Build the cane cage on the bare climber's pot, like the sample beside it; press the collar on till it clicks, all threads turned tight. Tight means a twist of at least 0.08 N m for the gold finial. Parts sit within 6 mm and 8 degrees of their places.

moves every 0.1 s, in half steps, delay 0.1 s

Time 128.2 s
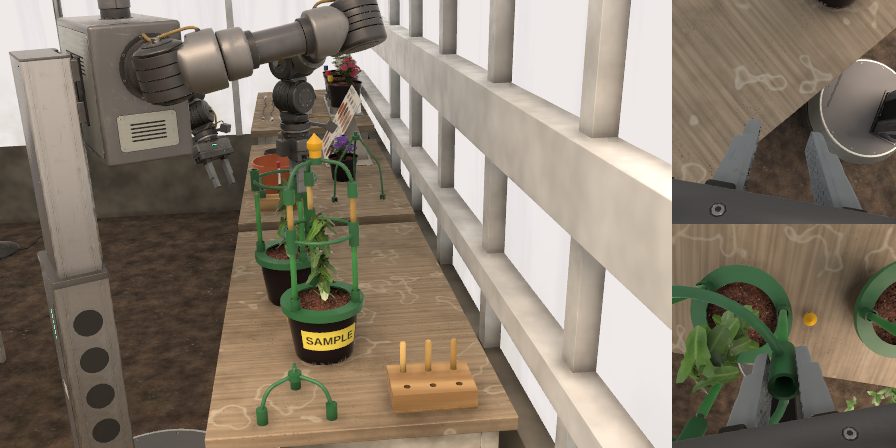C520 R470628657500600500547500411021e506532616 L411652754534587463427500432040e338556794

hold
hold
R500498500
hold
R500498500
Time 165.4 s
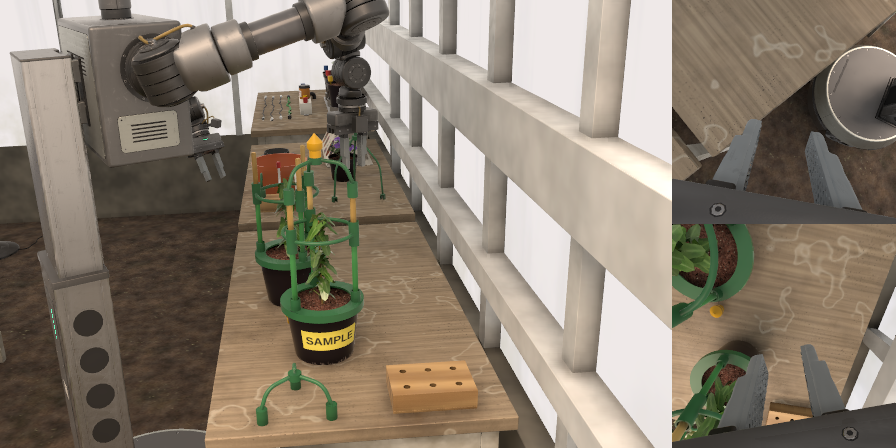C520 R505617660500600498588501547030e506521607 L401652771534587463427500432040e327554792

R577548426e516524437
R565550414
R554550410
R541550402
R530550398e507548407
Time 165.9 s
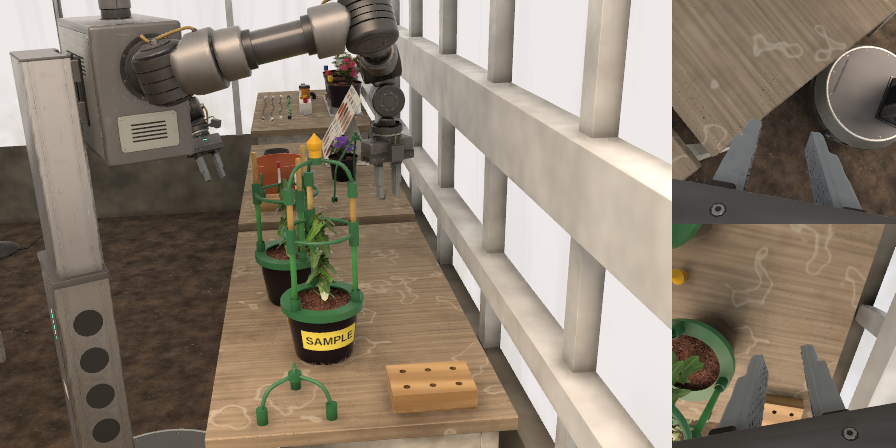C520 R522630640500600499588500547030e510528591 L401652771534587463427500432040e327554792

R521550394
R517550394
R513548393500500500500e488542406
R513548393e483544406
R511548392
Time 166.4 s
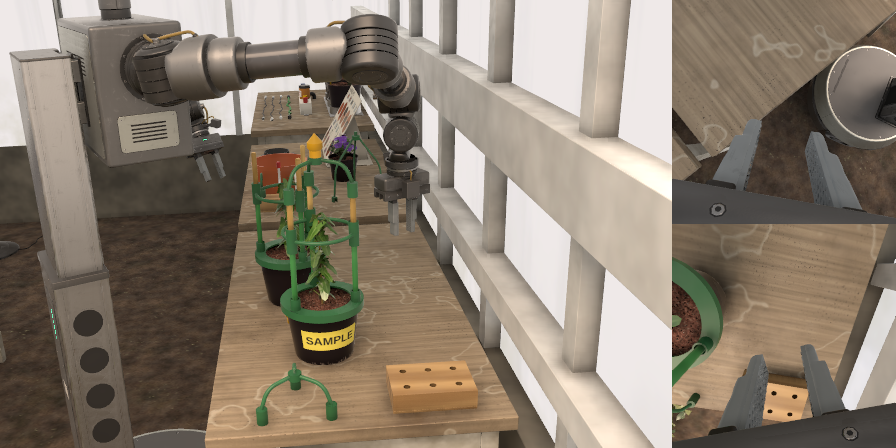C520 R527642613500600499588500547030e510539568 L401652771534587463427500432040e327554792

R512546394e476536418
R512548394e472540423
R512544401
R510538415
R507526442502500501500
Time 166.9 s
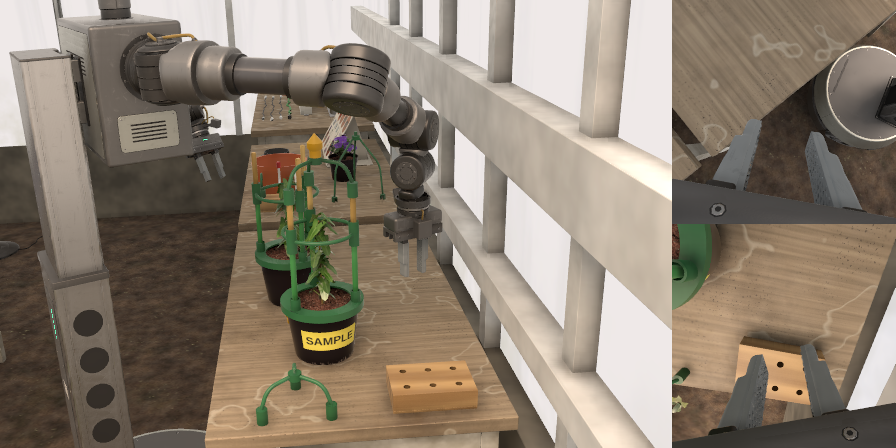C520 R530654587500600499588500547030e503549547 L401652771534587463427500432040e327554792

R503514468
R502504490
hold
hold
hold
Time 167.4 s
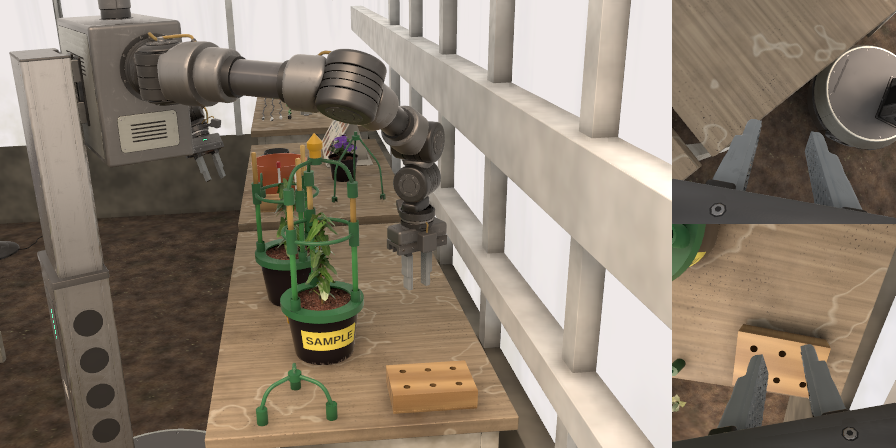C520 R531657581500600500588500547030e501551543 L401652771534587463427500432040e327554792

hold
hold
R497500501
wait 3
B500500497
B500500489
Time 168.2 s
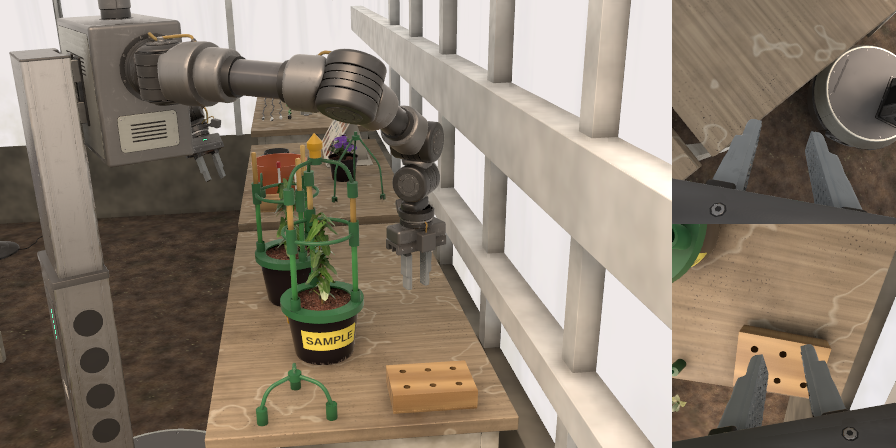C520 R531657581500600500588500547030e501551543 L401652771534587463427500432040e327554792

B500500477
R499500497 L503500499 B500500464
R500500496 B500500453
L503498497 B500500443
R499500496 B500500435
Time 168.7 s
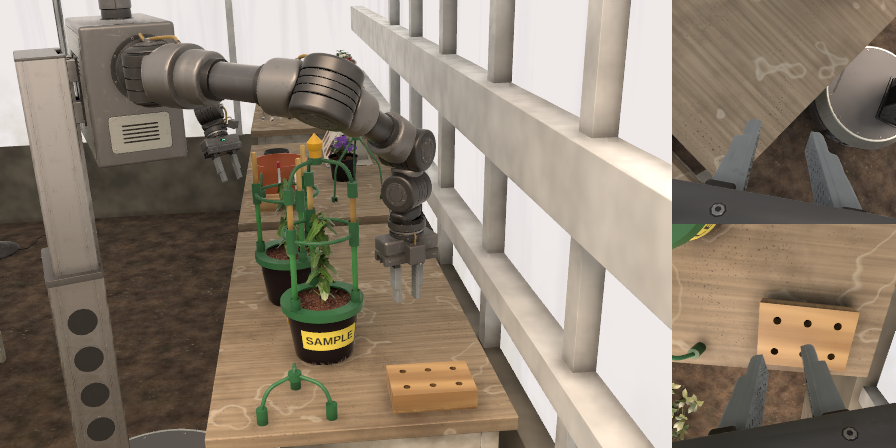C520 R523657563500600500593500536030e491551531 L417652767530587460419500441040e343554795

B500500428
L500500500 B500500422
R500500500500502500500 B500500419
B500500419
L500500498 B500500421
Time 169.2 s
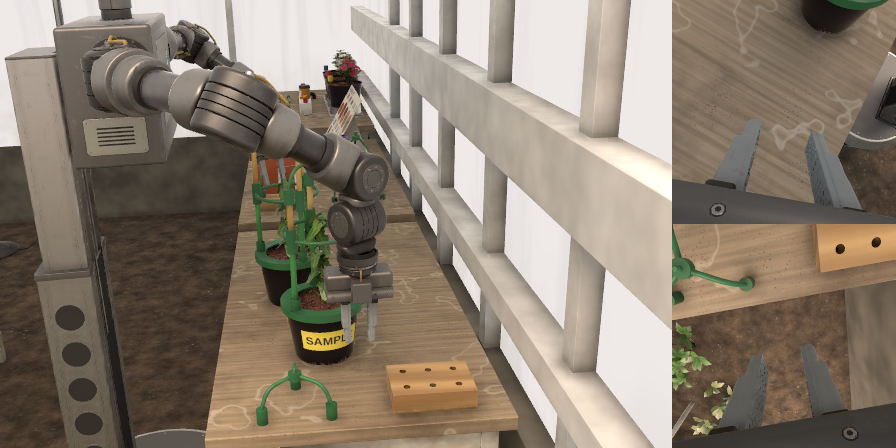C520 R498657524500600500600500509030e459551502 L451652749518587453406500465040e386554797

R498500500 B500500424
B500500429
B500500435
B500500444
R502500502 L498500502 B500500454
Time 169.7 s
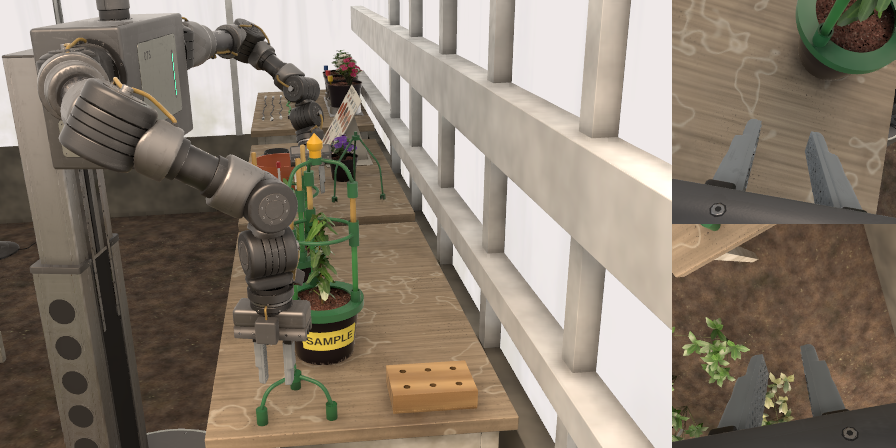C520 R465657495500600500599500483030e421551483 L477652724505587450400500490040e428554787

B500500466
B500500478
R501498504 L499500503 B499500490
R503498503500498500500 L499500504 B493500498
B480500501
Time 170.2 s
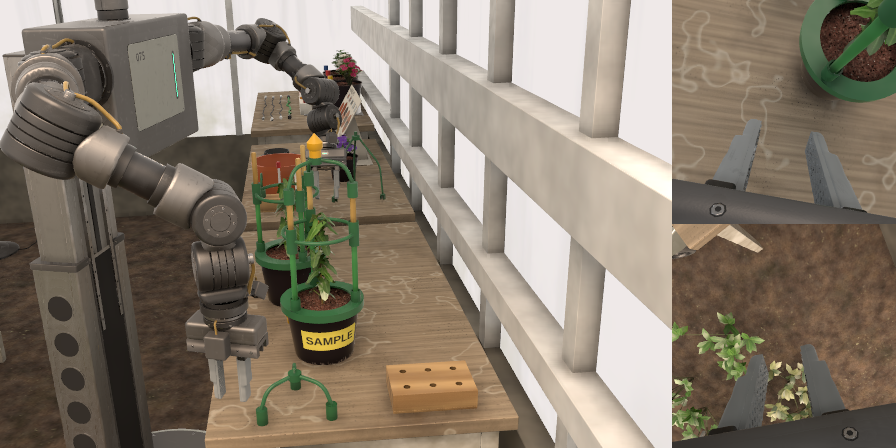C520 R452657487500600500597500474030e404551479 L485652714500587450400500499040e444554780

B465500501
B452500501
B443500501
L492496501 B439500501
B439500500
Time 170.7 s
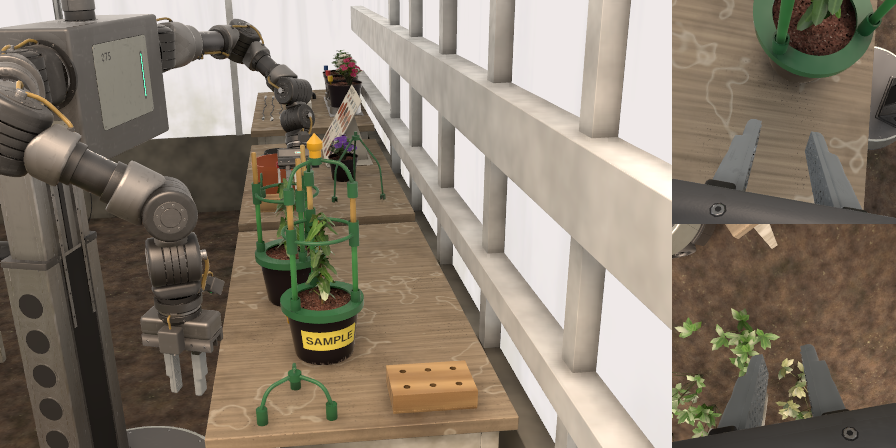C520 R431657493500600500597500475030e386551483 L463651720501587450400500499040e425554784

B446500500
B457500500
B470500501
B485500501
B497500507
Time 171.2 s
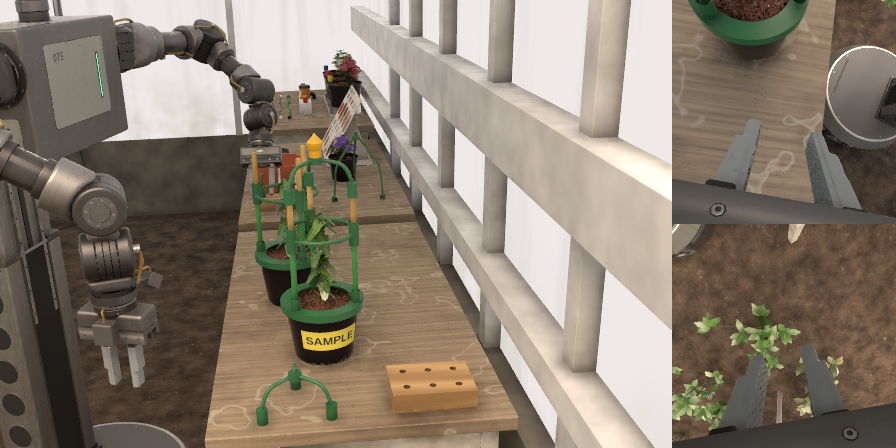C520 R408656498500600500597500475030e361551489 L439651726501587450400501499040e400554791

B501500521
R506502500 B501500540
R501498504 L497500505 B500500556
R498494507 B499500564
L495500505 B499500567
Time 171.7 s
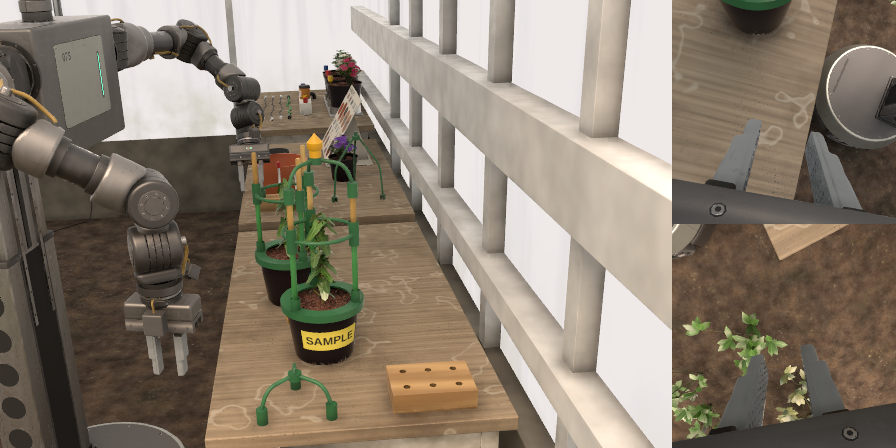C520 R427657509500600501599500487030e376551494 L430652739507587451401500487040e385554797

B500500565
B501500557
B500500543
B500500526
R496500496 L500498498
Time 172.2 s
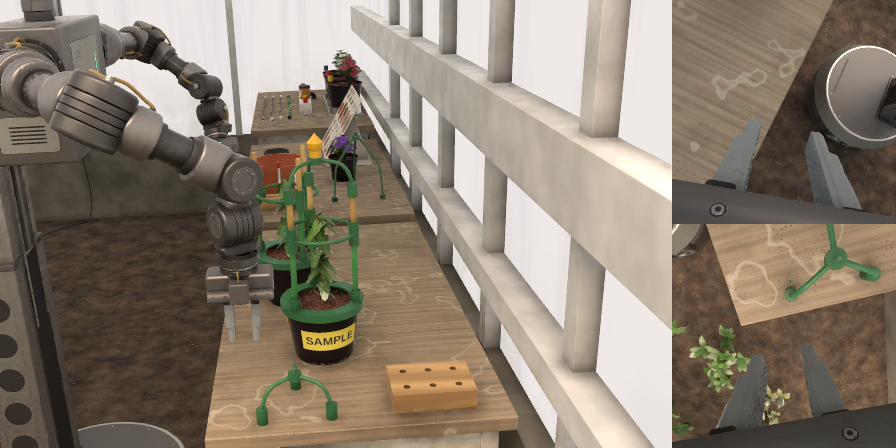C520 R452657533499600500600501507030e408551508 L409652758516587453406500467040e351554806

hold
R498502496
L502500498
hold
hold
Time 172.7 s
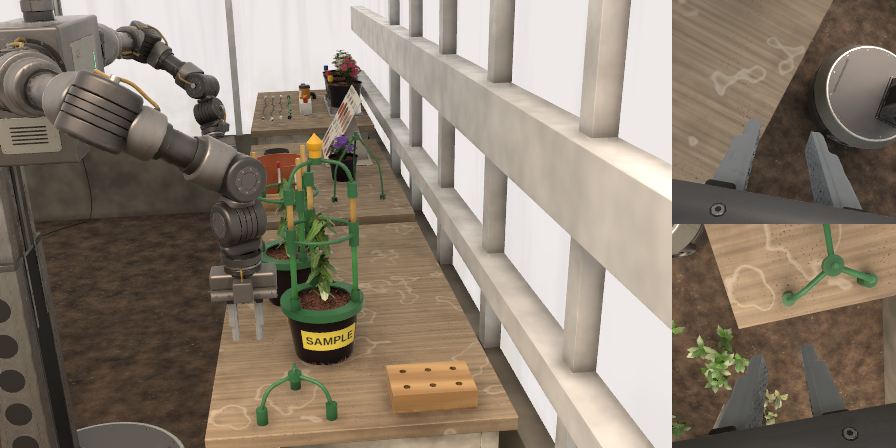C520 R453657533499600500600500508030e410551509 L408651758517587453406500466040e348554807

hold
hold
hold
R514512518508500500506
R530526540518500502500
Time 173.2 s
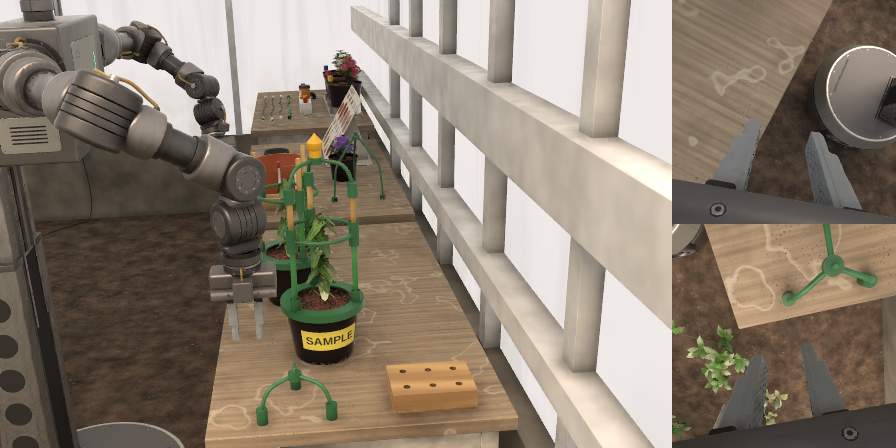C520 R453657533500600501600500508030e410551509 L408652758517587453406500466040e348554807

R546542564526500502500
R558550578532500502500
R562556584536500502500
R558554578536500502500
R538554554526500502500
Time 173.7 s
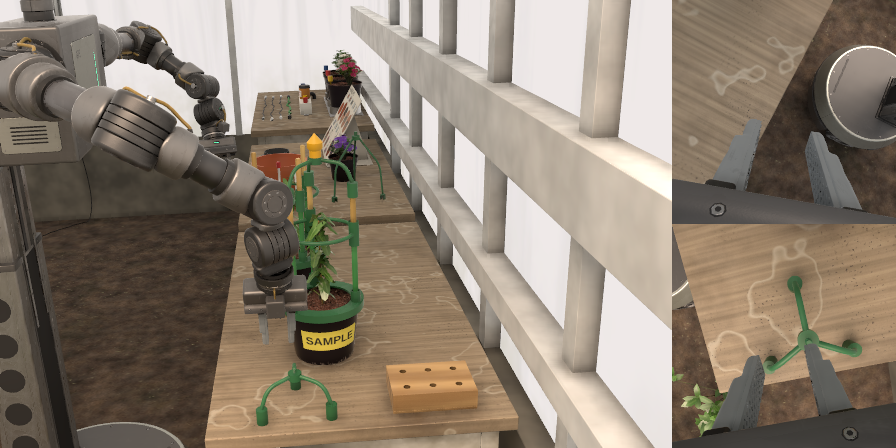C520 R465668551497597526600501508036e419560519 L408652759517587453406500466040e348554807

R520548528514500500500
R506532510
R502512502
hold
hold
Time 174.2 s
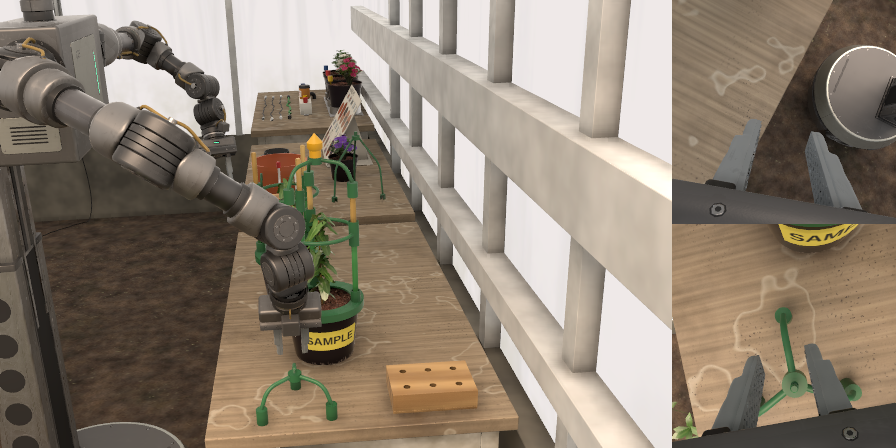C520 R469677556497594535600500508036e423570527 L408652759517587453406500466040e348554807

hold
R500514502
R500530504
R498544504
R500544502
R500540500
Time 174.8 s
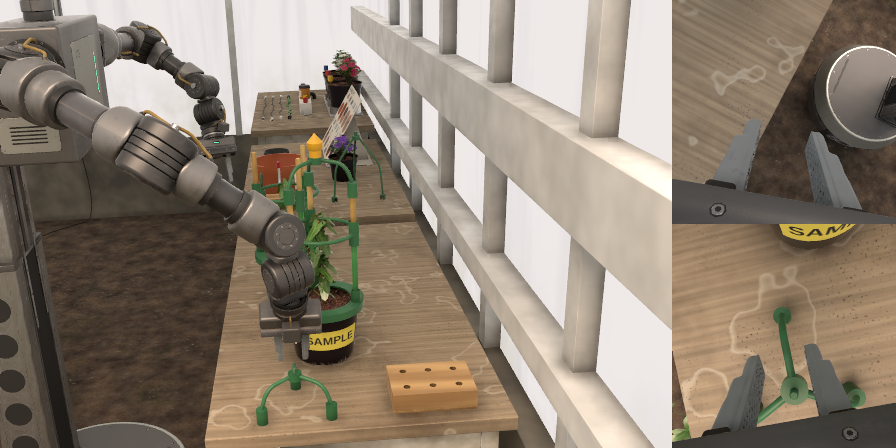C520 R469681557497594535600500508036e424573529 L408652759517587453406500466040e348554807

R500532500500500500464
R498520500
R500510500
hold
R500502500
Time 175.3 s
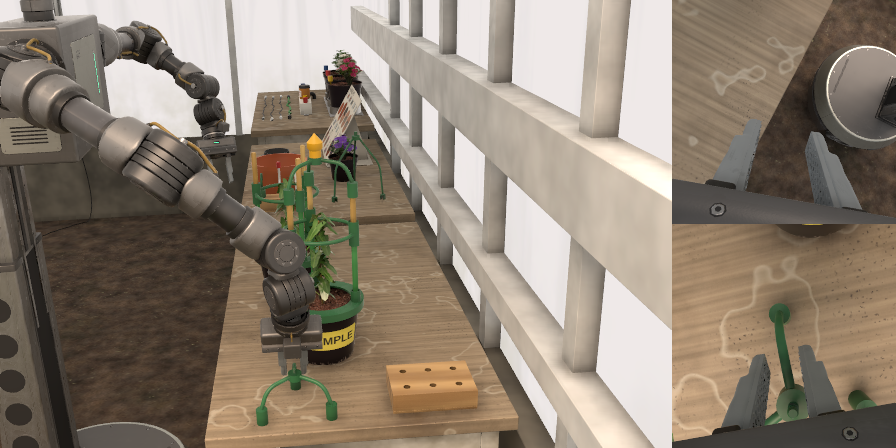C520 R469688557497594535600501508019e424579533 L408652759517587453406500466040e348554807

hold
hold
hold
hold
R498476500
R498448502
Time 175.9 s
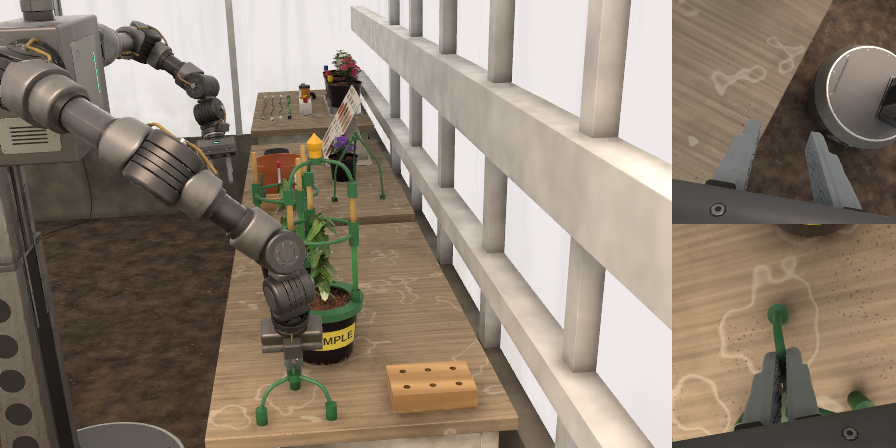C520 R469688557497594535600501508006e424579533 L408652759517587453406500466040e348554807

R492414508500504500500
R482398518500506500500
R472390526500508500500
R466392532500508500500
R464394534500510502500
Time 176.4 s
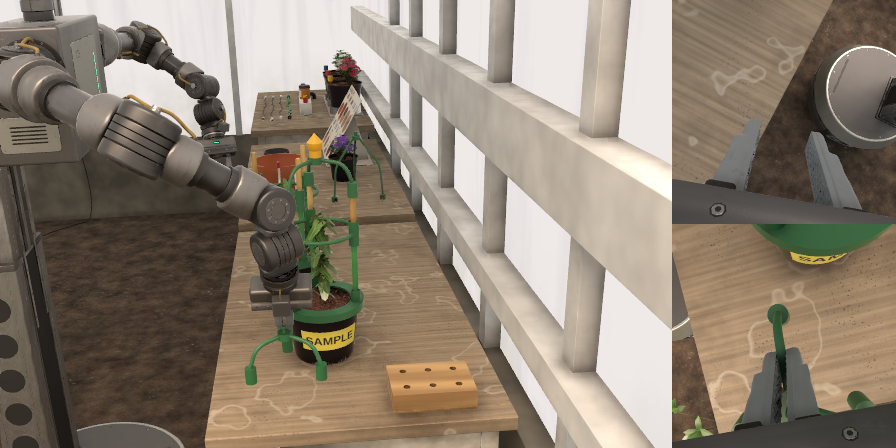C520 R465666561499594534600500504006e420564521 L408652759517587453406500466040e348554807

R466394536502510502500
R466394536502510502500
R464396534500510502500e474448474
R464394534500510502500e478446478
R464394536500510500500
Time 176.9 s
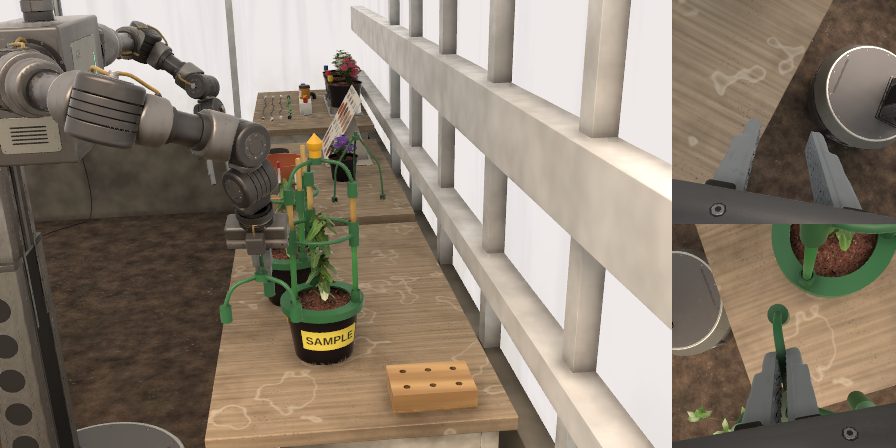C520 R456639569502594534600500495006e411550511 L408652758517587453406500466040e348554807

R464394536500510500500
R464396536500510502500
R466396538502510502500
R466398544502512502500
R468402554500512502500e508448514
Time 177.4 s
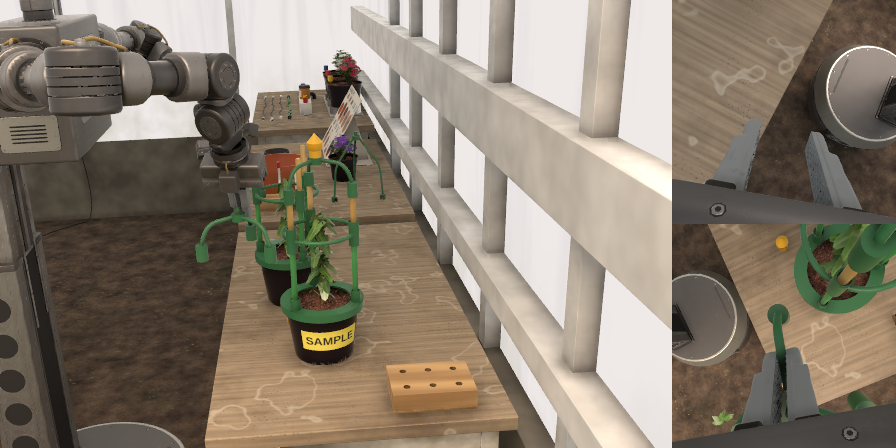C520 R448613578505594534599500485006e407539507 L408652759517587453406500466040e348554807

R468408566500512502500e520442528
R472420580500512502500e532442540
R474432592500512500500
R480450602500512500500
R484462608500512500500
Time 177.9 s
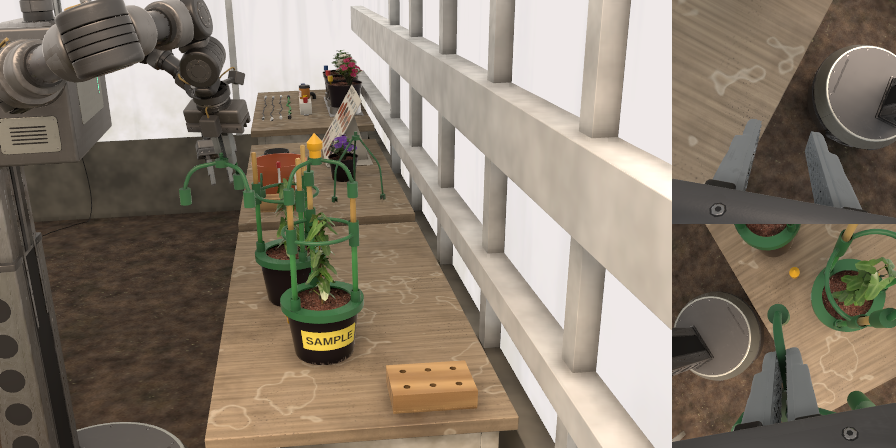C520 R440592597509594533597500475006e412526515 L408652759517587453406500466040e348554807

R488478612502512502500
R492488616502512500500e562462606
R496496616500510500500e558466614
R498496618500510500500e552468622
R506496616502510500500
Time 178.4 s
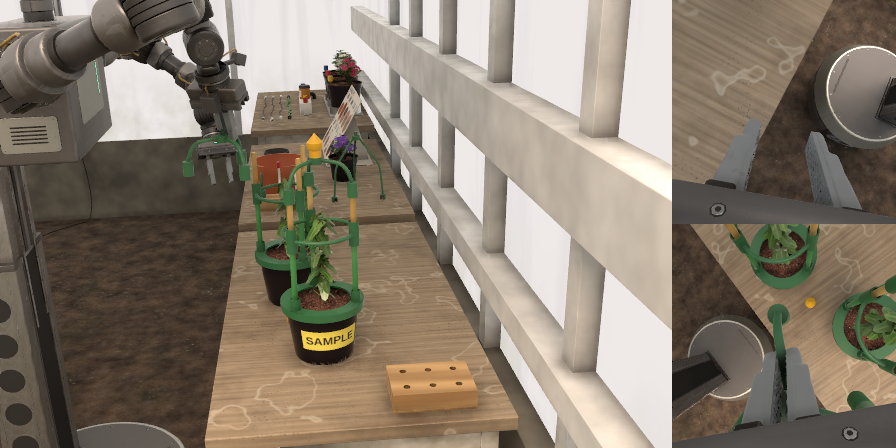C520 R438588626511594532594500465006e428515540 L408652758517587453406500466040e348554807

R516494614502512500500
R528490610500512500500
R540488606500512500500
R552486600500510498500
R562484596502510498500
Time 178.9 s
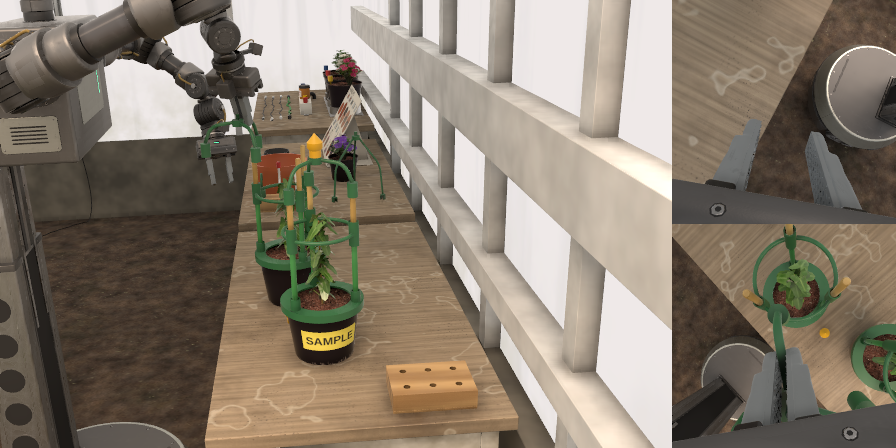C520 R445586654514594531590501456006e437511570 L408652759517587453406500466040e348554807

R570480588502510498500
R576482584500512500500
R576494580500510498500
R566512570500508498500
R544534544502506498500
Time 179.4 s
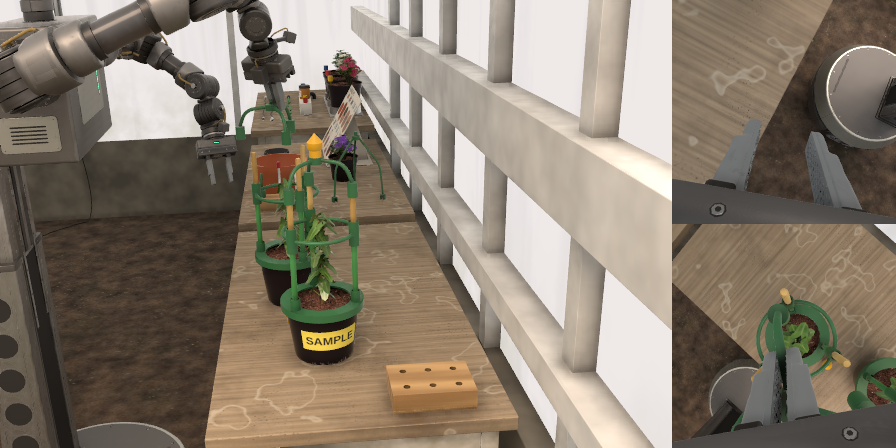C520 R462583676517594529586501448006e437511594 L408652759517587453406500466040e348554807

R520542518
R506532498
R502512494
R500500496500500500500
hold
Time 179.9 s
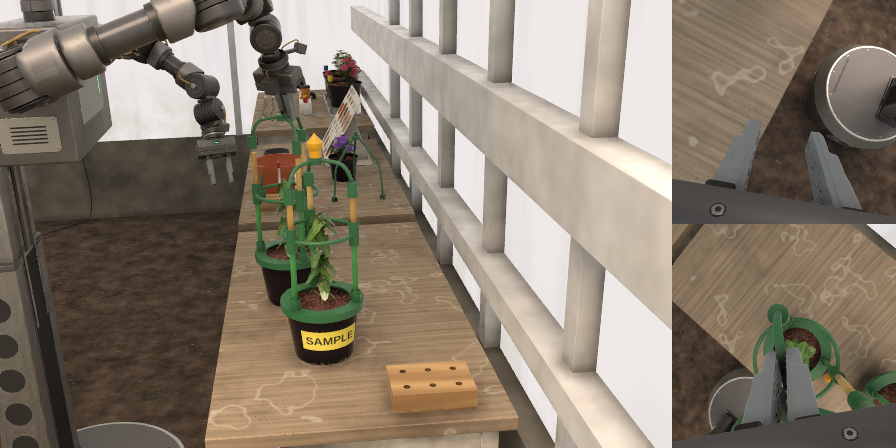C520 R466590680518594530584501446006e438517601 L408651758517587453406500466040e348554807

hold
R502506502
R502514502e500502504
R502522500
R500526498
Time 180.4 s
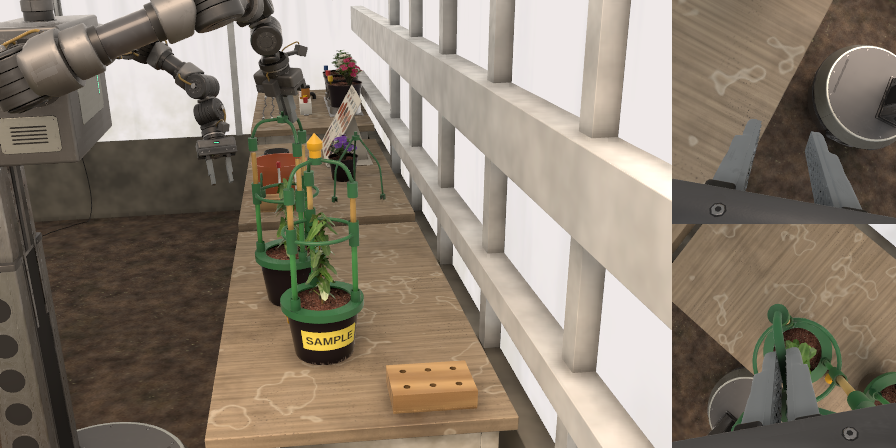C520 R466592681518594529584501446006e438517602 L408652759517587453406500466040e348554807

R498528500
R500528500
R500522500
R500516498500500500519
hold
